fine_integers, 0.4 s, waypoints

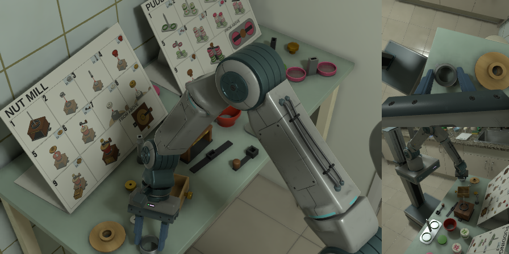R 477 164 37, -24 41 -88, 86 50 0, 48. Camera -113 550 1095, 54 -47 -70, -67 -74 -1
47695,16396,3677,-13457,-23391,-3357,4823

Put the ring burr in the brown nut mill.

49657,13598,11088,-14628,-22697,-3673,3823
